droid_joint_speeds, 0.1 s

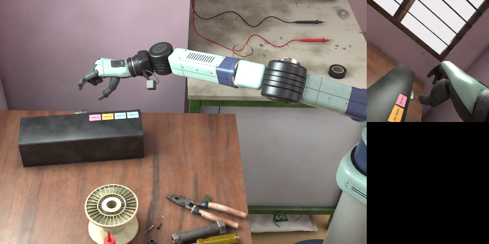R joints 130 -68 129 51 130 40 -92, 726 529 183, 37 49 -79, 48 63 61, 36, tips 15 12 124, 15 82 125, 6 44 74, -10 40 66, -21 39 59. Camera -292 1249 1229, 48 -54 -69, -72 -69 4

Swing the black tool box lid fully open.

[0.20, -0.38, 0.00, -0.50, 0.14, -0.15, 0.04, 0.63, 0.000, 0.000, 0.000, 0.000, 0.000, 0.000, 0.000, 0.000, 0.000, 0.000, 0.000, 0.000, 0.000, 0.000, 0.000]
